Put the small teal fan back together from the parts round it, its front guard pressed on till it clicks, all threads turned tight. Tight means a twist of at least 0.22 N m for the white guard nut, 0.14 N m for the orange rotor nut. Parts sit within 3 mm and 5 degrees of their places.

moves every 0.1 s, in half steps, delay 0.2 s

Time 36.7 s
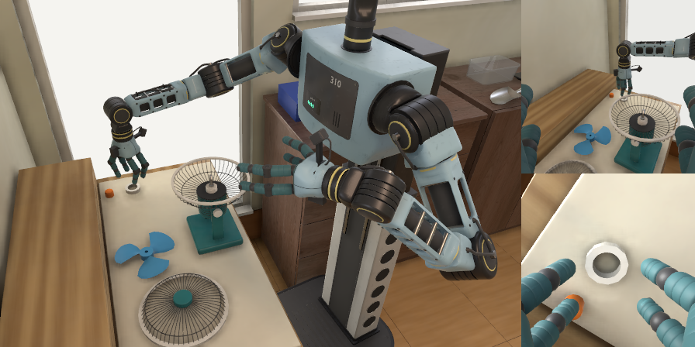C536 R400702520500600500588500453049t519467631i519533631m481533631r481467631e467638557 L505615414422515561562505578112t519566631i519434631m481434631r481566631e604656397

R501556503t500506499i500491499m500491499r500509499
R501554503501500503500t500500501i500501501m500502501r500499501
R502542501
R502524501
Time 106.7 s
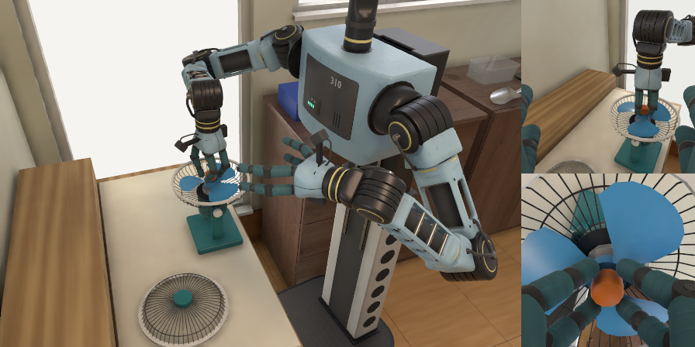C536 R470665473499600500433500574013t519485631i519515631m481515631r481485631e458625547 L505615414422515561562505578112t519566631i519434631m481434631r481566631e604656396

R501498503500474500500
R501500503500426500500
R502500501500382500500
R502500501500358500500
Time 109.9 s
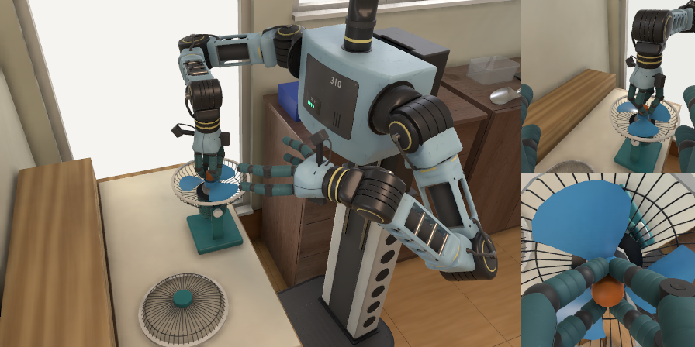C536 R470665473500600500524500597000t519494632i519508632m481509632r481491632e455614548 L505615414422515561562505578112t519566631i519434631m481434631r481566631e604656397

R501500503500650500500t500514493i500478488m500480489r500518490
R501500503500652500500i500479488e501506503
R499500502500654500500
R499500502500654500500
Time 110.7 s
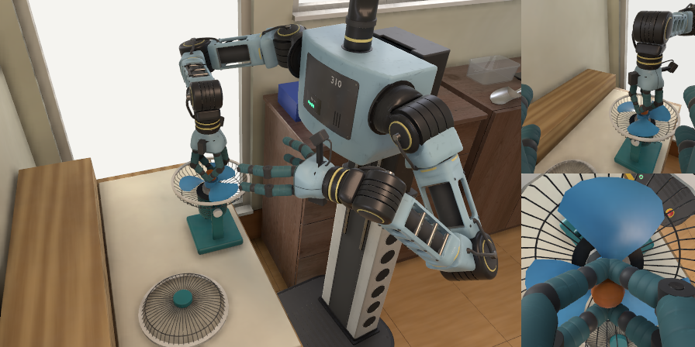C536 R470665473500600500593500463000t520497630i519504630m481503629r481497629e456617548 L505615414422515561562504578112t519566631i519434631m481434631r481566631e604656397

R501498503500654500500
R501498503500654500500
R501498503500654500500
R501498503500652500500
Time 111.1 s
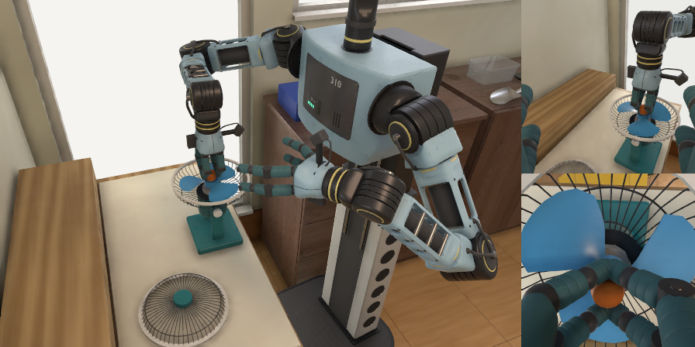C536 R470665473500600500529500404000t519497629i519504630m481503629r481497629e456618548 L505615414422515561562504578112t519566631i519434631m481434631r481566631e604656397

R501498503500652500500
R501498503500652500500e503510499
R501498503500654500500
R501498503499654502500
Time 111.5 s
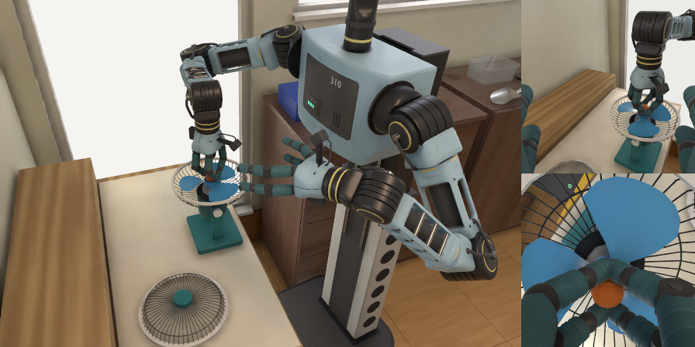C536 R470665473500600500444500417000t519497629i519504630m481503629r481496629e457621548 L505615414422515561562504578112t519566631i519434631m481434631r481566631e604656397

R501498503499654502500
R502500501500652500500
R502498501500652500500e503512497
R502498501500652500500
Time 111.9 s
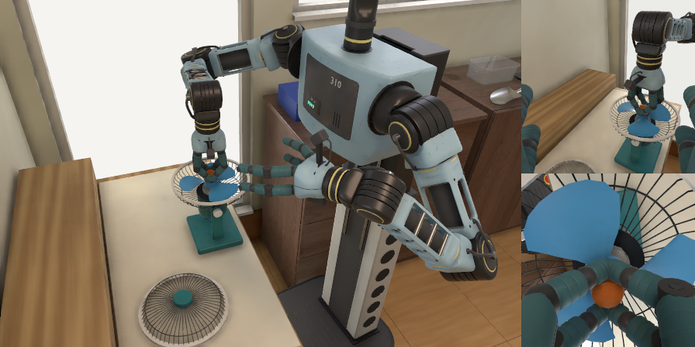C536 R470665473500600500400500493000t519497630i519504630m481503629r481496629e457623548 L505615414422515561562504578112t519566631i519434631m481434631r481566631e604656397

R502498501500626500500t499509495i500484490m500486492r500512493
R502498501500578500500t499501499i500494496m500496497r500503498
R502496501t499491501i500507500m500508501r500492501
Rt499488502i500512501m500513502r500488502
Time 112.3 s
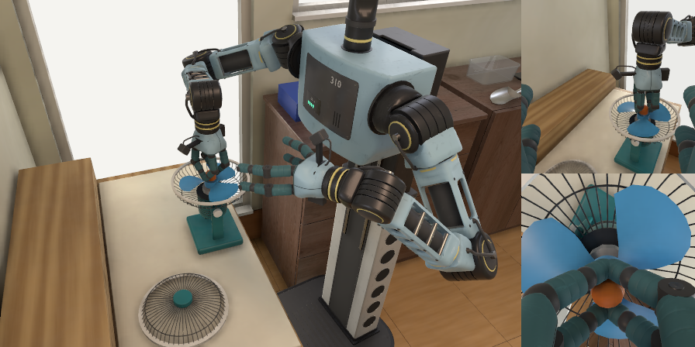C536 R470665473501600500426500568000t519497629i519504630m481503629r481496629e458625547 L505615414422515561562505578112t519566631i519434631m481434631r481566631e604656397

R502496501499502502500t499487502i500514502m500514503r500486503
Rt500492501i500511501m500512502r500489502
Rt500498500i500504500m500504500r500496501
Ri500499500m500500499r500501500
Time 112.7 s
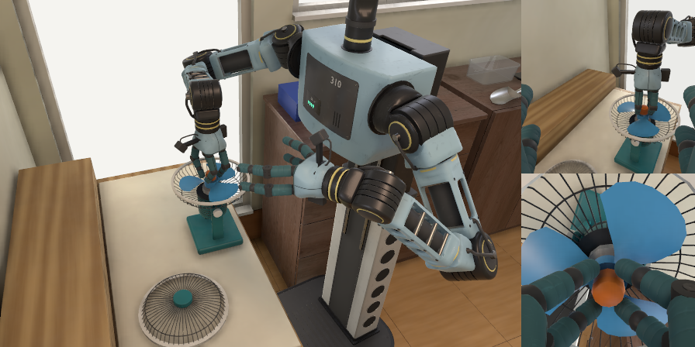C536 R470665473500600500432500574014t518485631i519515631m481514631r481485631e458626547 L505615414422515561562505578112t519566631i519434631m481434631r481566631e604656397

R501500503500492500500i500498500m500498500r500502500
R501498503500450500500
R501498503500402500500m500499500
R501498503500368500500
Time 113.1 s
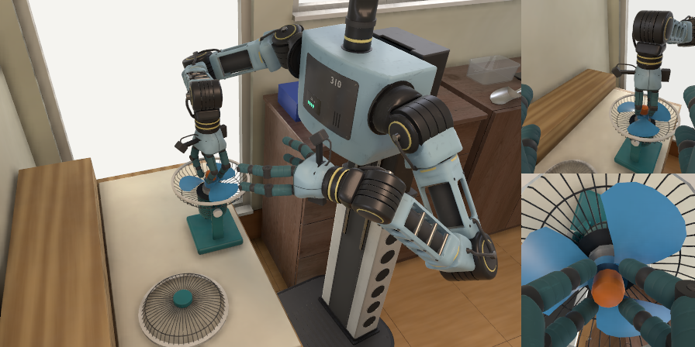C536 R470665473500600500430500572016t518484631i519516631m481516631r481484631e458626547 L505615414422515561562504578112t519566631i519434631m481434631r481566631e604656397

R502500501500354500500e493478502
R502500501500348500500
R501500503500346500500
R501498503500346500500
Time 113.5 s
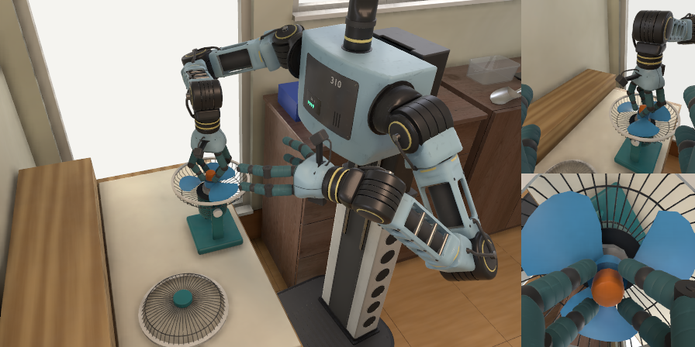C536 R470665473500600500400500506015t518484631i519516631m481515631r481484631e457624548 L505615414422515561562504578112t519566631i519434631m481434631r481566631e604656397

R501498503500348500500
R502498501500348500500
R502500501500348500500
R502500501500348500500
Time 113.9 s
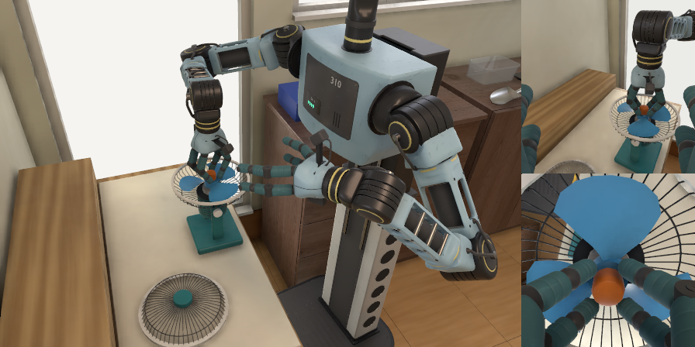C536 R470665473500600500434500425015t518484631i519516631m481515631r481484631e457621548 L505615414422515561562504578112t519566631i519434631m481434631r481566631e604656397

R501500503500348500500e496482505
R501498503500348500500
R501498503500348500500
R502498501500346500500
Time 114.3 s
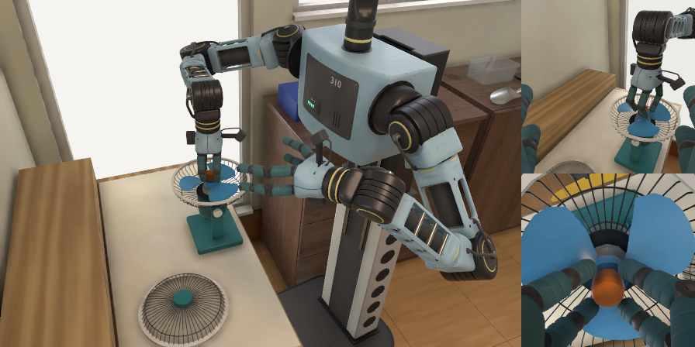C536 R470665473500600500517500401015t518484631i519516631m481515631r481484631e456619548 L505615414422515561562504578112t519566631i519434631m481434631r481566631e604656397

R502500501500346500500
R502500501500346500500
R501500503500348500500
R501498503500348500500e497486503
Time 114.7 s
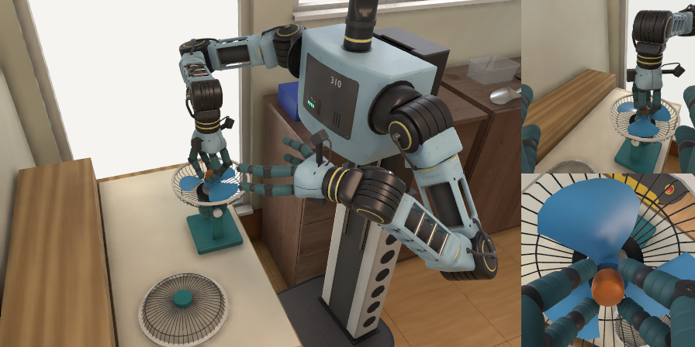C536 R470665473500600500588500452015t518484631i519516631m481515631r481484631e456617548 L505615414422515561562504578112t519566631i519434631m481434631r481566631e604656397

R501498503500348500500
R502498501500348500500
R502498501500348500500t500505500i500495500m500495500r500505500
R502500501498348499500
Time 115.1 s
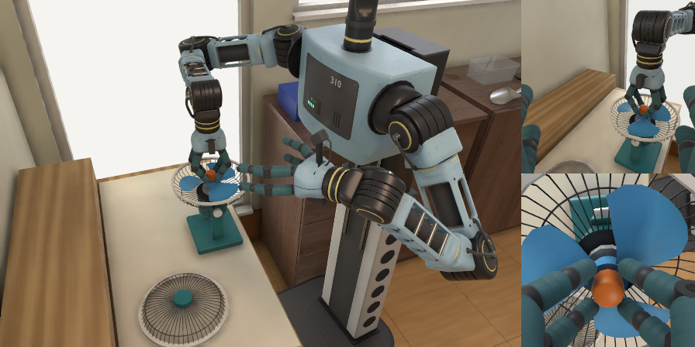C536 R470665474500600500592500538015t518484631i519516631m481515631r481484631e455615548 L505615414422515561562504578112t519566631i519434631m481434631r481566631e604656397

R501500503498356499500t500505500i500495500r500505500
R501500503499396502500t500505500i500495500m500495500r500505500e498488499
R501498503499444502500t500505500i500495500m500495500r500505500
Rt500505500i500495500m500495500r500505500
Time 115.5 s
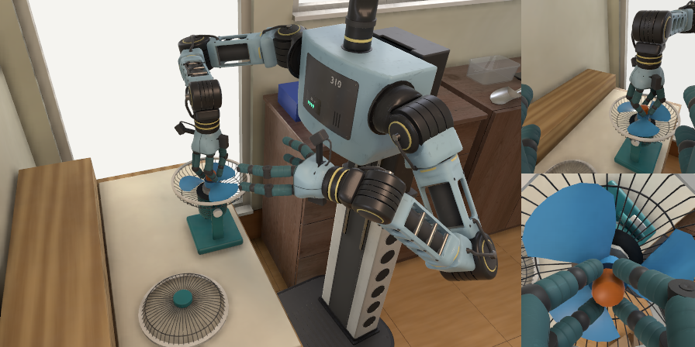C536 R470665473501600500531499595005t518489631i519511631m481511631r481489631e455614548 L505615414422515561562504578112t519566631i519434631m481434631r481566631e604656397

R502500501500504500500t500501500i500499500m500499500r500502500
R501500503500550500500t500506497i500492496m500492496r500509496
R501502503500598500500t500511494i500484491m500484491r500516491
R501502503500634500500t500514492i500480488m500480488r500520488
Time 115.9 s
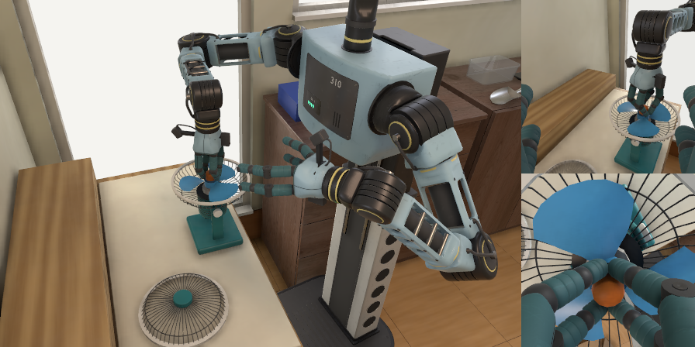C536 R470665473500600500519500598000t518493632i519508631m481508631r481492632e455613548 L505615414422515561562504578112t519566631i519434631m481434631r481566631e604656397

R501500503500648500500t500513493i500481489m500481489r500519489
R501500503500652500500t500512494i500482490
R501500503500652500500
R502500501500652500500e501506498
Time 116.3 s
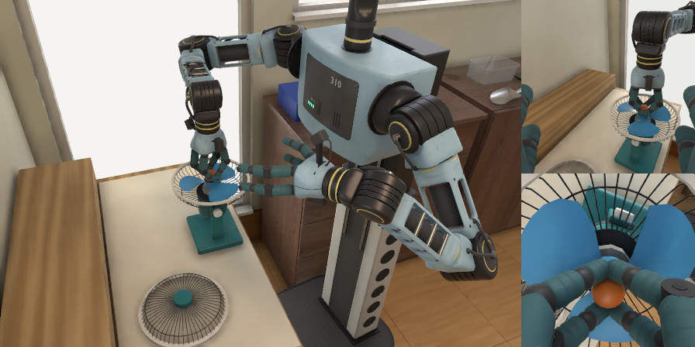C536 R470665473500600500581500559000t519495630i519505630m481506630r481495630e455615548 L505615414422515561562504578112t519566631i519434631m481434631r481566631e604656397

R502500501500652500500
R501500503500654500500
R501500503500654500500
R501498503500654500500
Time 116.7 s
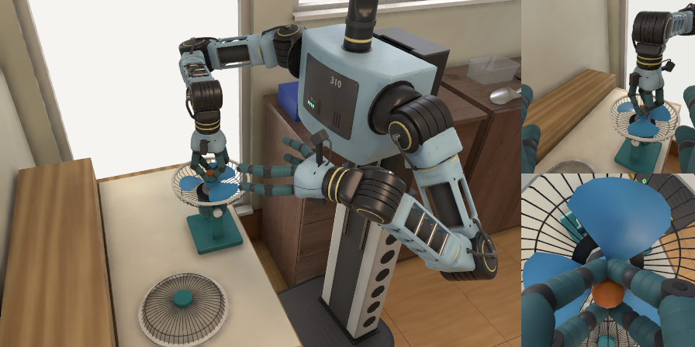C536 R470665473500600500599500485000t519495630i519505630m481506630r481495630e456616548 L505615414422515561562505578112t519566631i519434631m481434631r481566631e604656397

R501500503500652500500
R501500503500652500500e501506496
R502500501500652500500
R501500503500654500500
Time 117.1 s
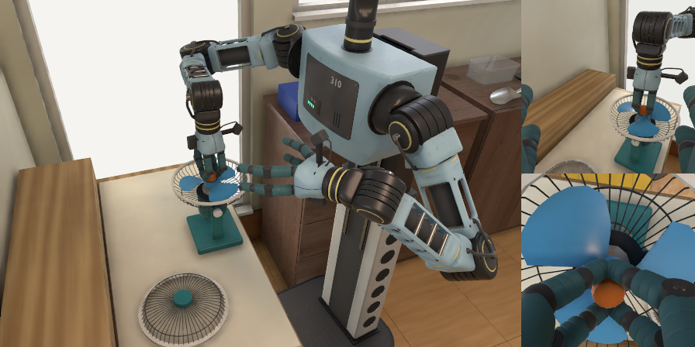C536 R470665473500600500540500408000t519495630i519505630m481506630r481495630e456619548 L505615414422515561562504578112t519566631i519434631m481434631r481566631e604656397

R501500503500654500500
R501500503500654500500
R502498501500652500500
R501500503500652500500e503510499
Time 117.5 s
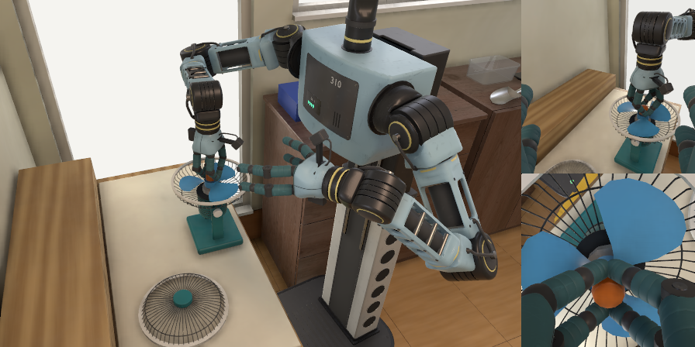C536 R470666473500600500463500407000t519495630i519505630m481506630r481495630e456620548 L505615414422515561562504578112t519566631i519434631m481434631r481566631e604656397

R501500503500652500500
R501500503500654500500
R501500503499654502500
R499500502499652502500
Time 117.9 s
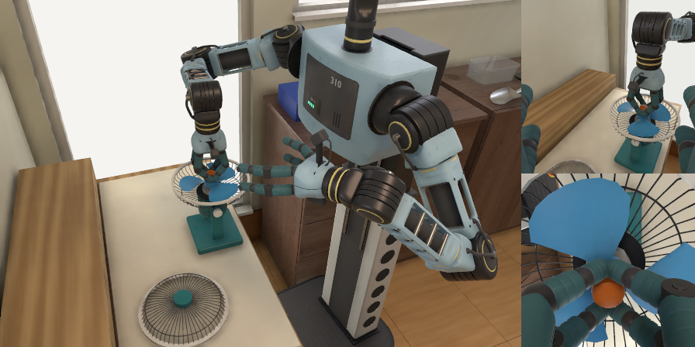C536 R470666473500600500402500481000t519495630i519505630m481506630r481495630e457623548 L505615414422515561562504578112t519566631i519434631m481434631r481566631e604656397

R501498503500644500500m500482490r500518490
R501498503500604500500t500507497i500488494m500488494r500512494
Rt500497500i500500499m500500499r500499499
R501498503t500491501i500509501m500508501r500491501
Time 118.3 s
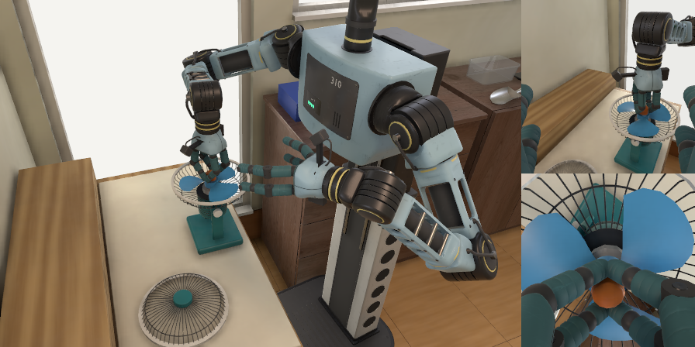C536 R470666473500600500422500563000t519495630i519505630m481506630r481495630e458626547 L505615414422515561562504578112t519566631i519434631m481434631r481566631e604656397

Rt500491501i500510501m500509501r500490501
R502498501i500509501r500491501
R502498501500500500500
Rr500498500
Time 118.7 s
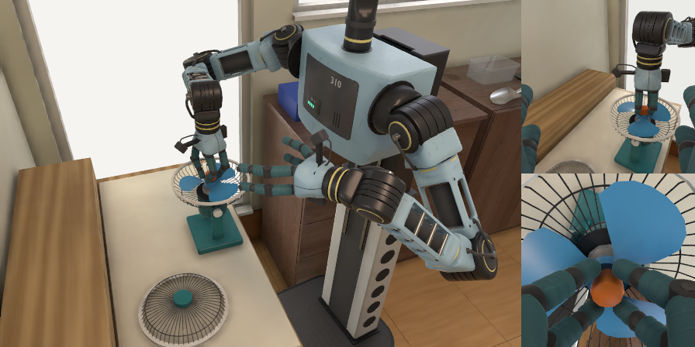C536 R470665473500600500432500574010t519486631i519513631m481513631r481487631e458627547 L505615414422515561562505578112t519566631i519434631m481434631r481566631e604656397

hold
R501500503500474500500
R501500503500426500500e496484500
R501500503500382500500
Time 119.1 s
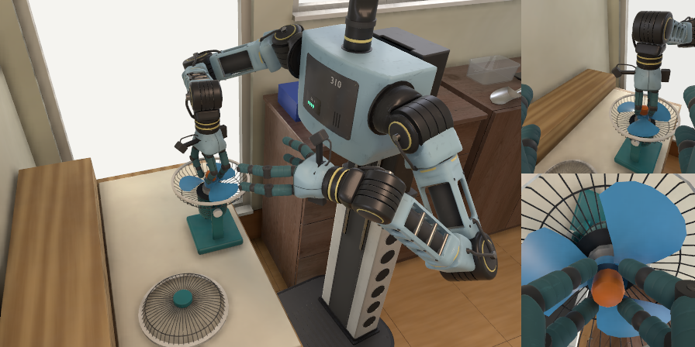C536 R470665473500600500432500573015t519484631i519516631m481515631r481484631e458627547 L505615414422515561562504578112t519566631i519434631m481434631r481566631e604656397

R500498500500358500500
R502498501500350500500
R502498501500348500500
R501500503498346499500
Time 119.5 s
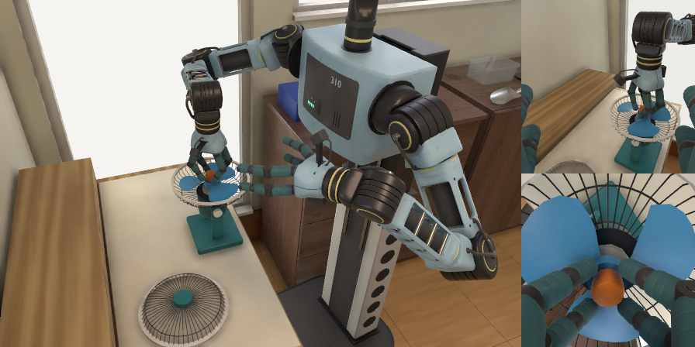C536 R470665473500600500401500517015t519484631i519516631m481516631r481484631e458624547 L505615414422515561562504578112t519566631i519434631m481434631r481566631e604656397

R501500503498346499500
R501498503498348499500e496480500
R501498503500348500500
R502498501500348500500
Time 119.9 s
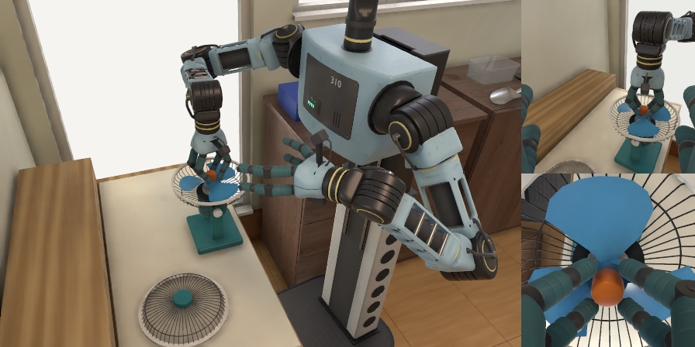C536 R470665473500600500426500433015t519484631i519516631m481516631r481484631e457622548 L505615414422515561562504578112t519566631i519434631m481434631r481566631e604656397

R502500501500348500500
R502500501500348500500
R501500503500348500500
R501500503500346500500e497486503
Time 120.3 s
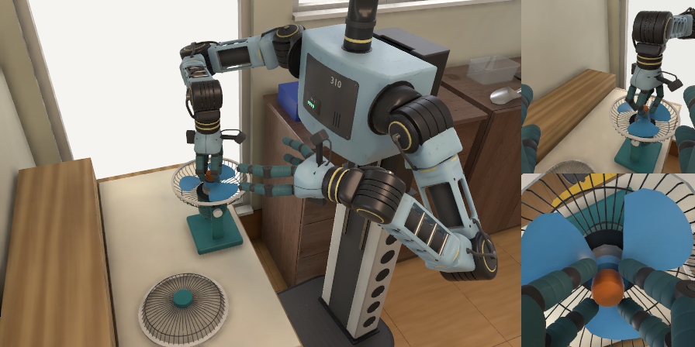C536 R470665473500600500506500400015t519484631i519516631m481516631r481484631e456620548 L505615414422515561562504578112t519566631i519434631m481434631r481566631e604656397

R501498503500346500500
R502498501500346500500
R502498501500348500500
R502498501500348500500
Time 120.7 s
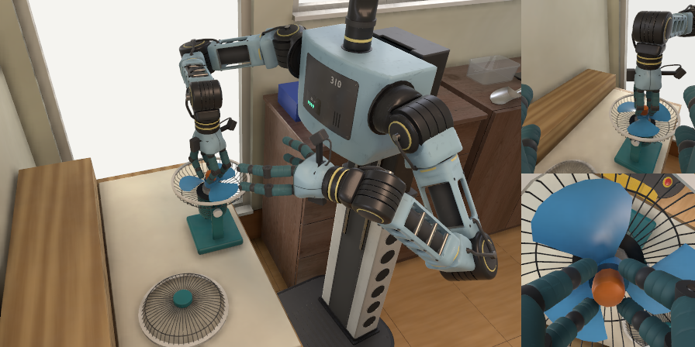C536 R470665473500600500575500434015t519484631i519516631m481516631r481484631e456617548 L505615414422515561562505578112t519566631i519434631m481434631r481566631e604656397

R499498502499348502500e497486501
R501500503498348499500
R501500503498348499500
R502500501500348500500t500506500i500496500m500495500r500505500
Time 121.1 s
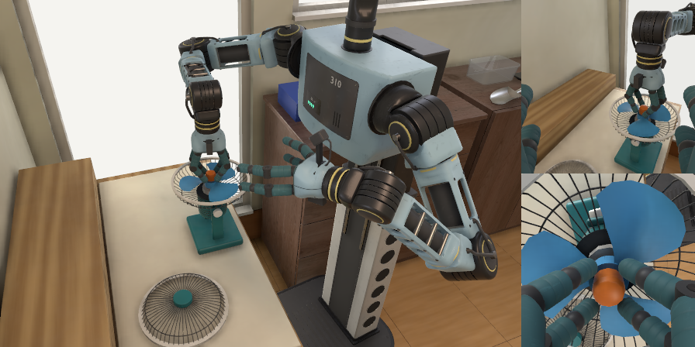C536 R470665473500600500596500528015t519484631i519516631m481516631r481484631e456616548 L505615414422515561562504578112t519566631i519434631m481434631r481566631e604656397

R502500501499346502500
R502500501499374502500t500506500i500496500m500495500r500505500
R501498503500422500500t500506500i500496500m500495500r500505500
R501498503500466500500t500506500i500496500m500495500r500505500
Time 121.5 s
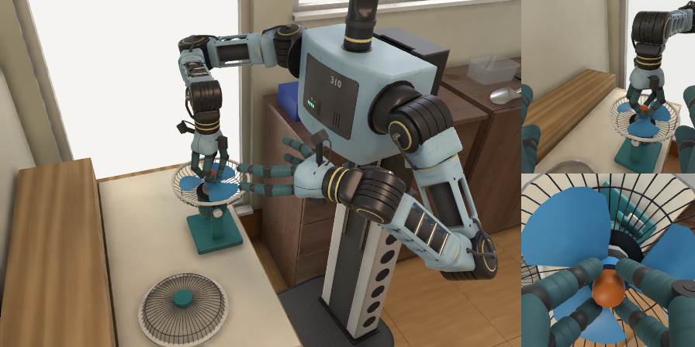C536 R470665473500600500549500587009t519488632i519514631m481513631r481487631e455614548 L505615414422515561562504578112t519566631i519434631m481434631r481566631e604656397

Ri500496500m500497500r500505500
R501500503500524500500i500496500m500500499r500500499
R501500503500574500500i500495500m500501499r500500499e499498502
R501502503500618500500t500504498i500497499m500495498r500505498
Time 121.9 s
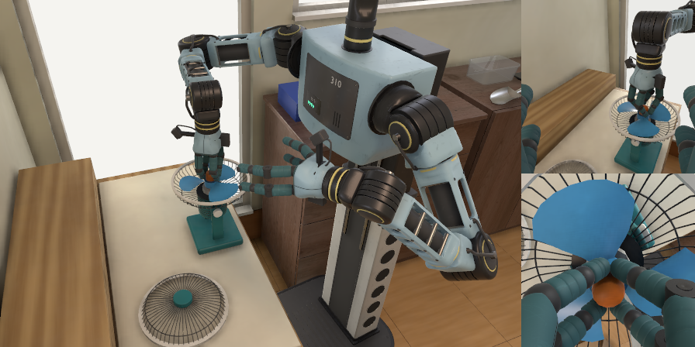C536 R470665473500600500517500599000t519494632i519509631m481509632r481491632e455614548 L505615414422515561562504578112t519566631i519434631m481434631r481566631e604656397

R502502501500644500500t500509496i500490495m500486495r500513495
R502500501500650500500t500514493i500483491m500480491r500519491
R501500503500652500500t499515492i500480489m500479489r500519490
R501500503500652500500
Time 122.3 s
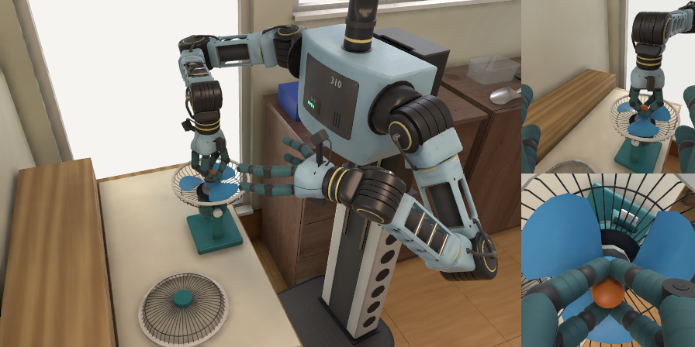C536 R470666473500600500574500568000t519496631i519507631m481507631r481495630e455615548 L505615414422515561562504578112t519566631i519434631m481434631r481566631e604656397

R501498503500654500500e501504496
R501498503500654500500
R501498503500654500500
R501500503500652500500
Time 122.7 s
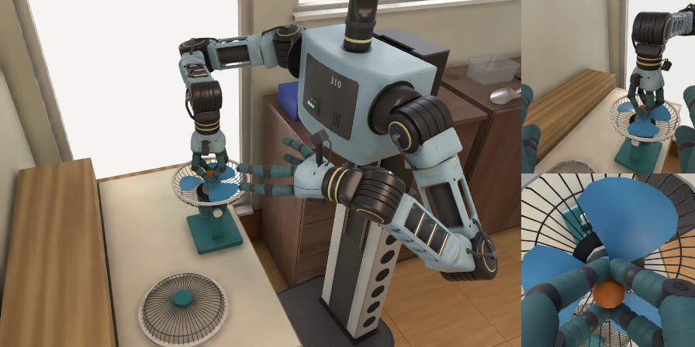C536 R470666473500600500599500485000t519496631i519507631m481504630r481497629e456617548 L505615414422515561562504578112t519566631i519434631m481434631r481566631e604656397

R502498501500652500500
R502498501500652500500
R502498501500654500500
R502500501500654500500e502510501
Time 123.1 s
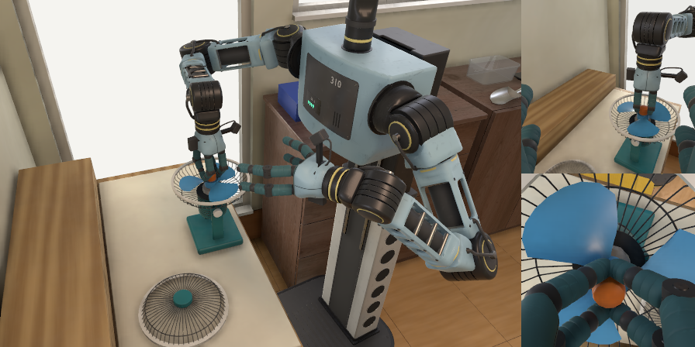C536 R470666473500600500559500420000t519496631i519507631m481505630r481497629e456618548 L505615414422515561562504578112t519566631i519434631m481434631r481566631e604656397

R502500501500654500500
R502498501500652500500
R502498501500652500500
R502500501500652500500
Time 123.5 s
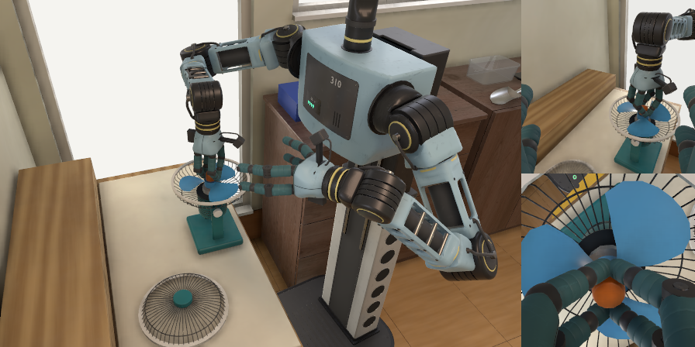C536 R470666473500600500474500403000t519496631i519507631m481504630r481497629e457620548 L505615414422515561562505578112t519566631i519434631m481434631r481566631e604656397

R500500500500654500500e503510499
R500500500500654500500
R500498500500654500500
R499498502500652500500
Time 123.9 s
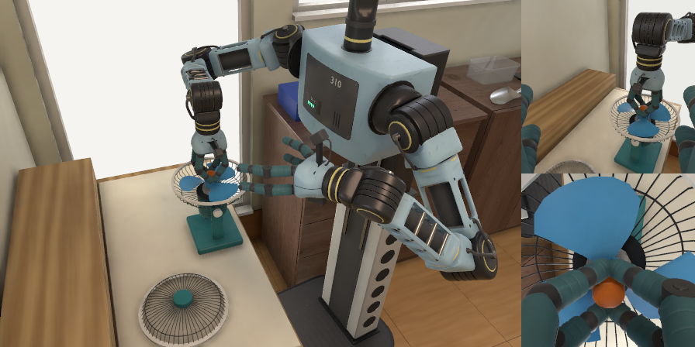C536 R470666473500600500408500460000t519496631i519507631m481504630r481497629e457623548 L505615414422515561562505578112t519566631i519434631m481434631r481566631e604656397

R501500503500652500500
R502498501500626500500t500511494i500484491m500484491r500514492
R504498500502580501500t500497498i500500497m500497496r500500497
Rt500484500i500515501m500512500r500485501
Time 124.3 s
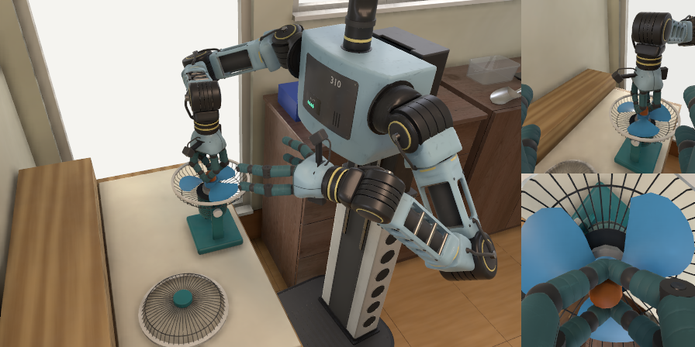C536 R470666474501600500417501555000t519497631i519504630m481506631r481497629e458625548 L505615414422515561562504578112t519566631i519434631m481434631r481566631e604656397

Rt499480501i500521503m500519501r500477503
Rt499481501i500522503m500520502r500475503
R502498501t500491500i500512501m500511500r500485501
Rt500498500i500504500m500504500r500495500
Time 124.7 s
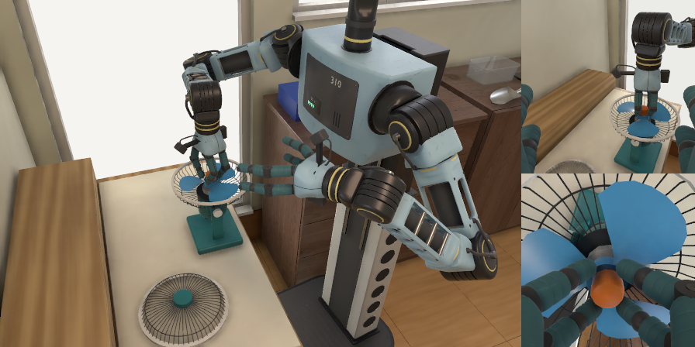C536 R470666473500600500433500574021t519480631i519518631m481518631r481483631e458627547 L505615414422515561562505578112t519566631i519434631m481434631r481566631e604656397

Rr500501500
R503498503499498502500r500502500
R504498506497490501500
R505498510497478501500
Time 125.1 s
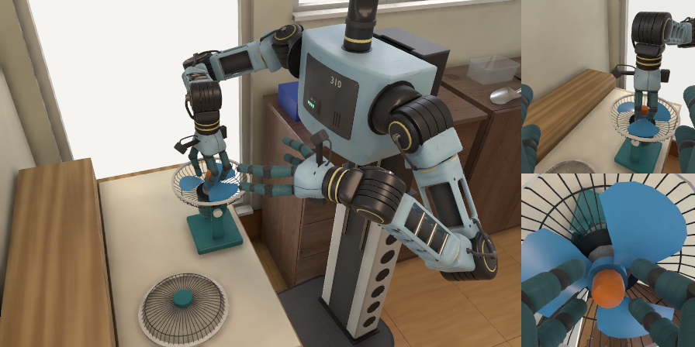C536 R470666473500600501433500574033t518475631i519525631m481525631r481475631e458627547 L505615414422515561562504578112t519566631i519434631m481434631r481566631e604656397

R509498516498460499500
R511498521500446500500
R511498521500448500500
R508498518500460500500
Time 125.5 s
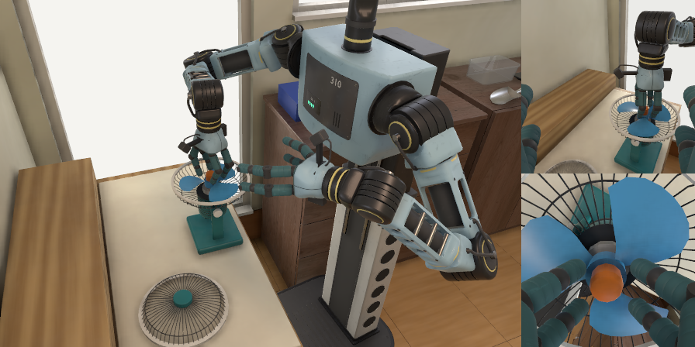C536 R470665474500600499425500566033t518475631i519525631m481525631r481475631e459626549 L505615414422515561562504578112t519566631i519434631m481434631r481566631e604656397

R505500510500476500500
R504500506t500506500i500494500m500494500r500506500e498492506
Rt500504499i500495499m500495499r500505499
Rt500516494i500476491m500476491r500524491
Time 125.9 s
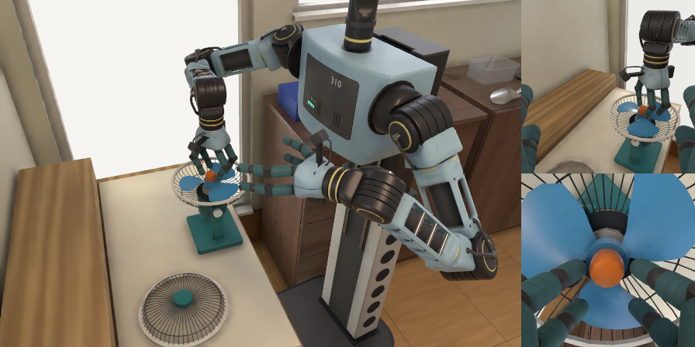C536 R472665477500600499410500544033t518476631i519525631m481525631r481476631e459626551 L505615414422515561562504578112t519566631i519434631m481434631r481566631e604656397

Rt500505500i500495500m500495500r500504500
Rt500498501i500502501m500499502r500501502
Rt500505499i500490497m500497500r500503500
Rt500521490i500467483m500473485r500527485
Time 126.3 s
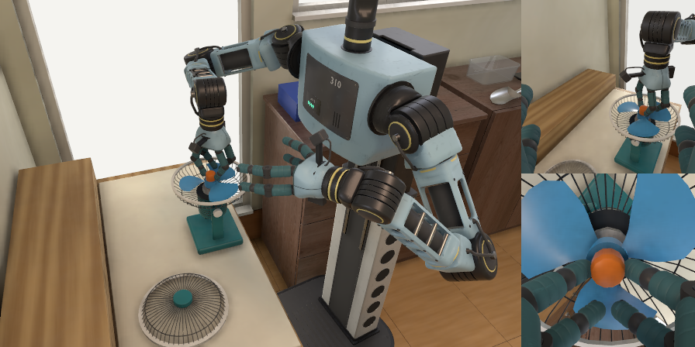C536 R472665477500600500410500543022t518481631i519519631m481511628r481489628e459625552 L505615414422515561562504578112t519566631i519434631m481434631r481566631e604656397

Rt500533480i500453464m500459466r500541466
Rt500534478i500452460m500463466r500537466
R502498501t500535478i500451459m500463466r500537466
R502500501
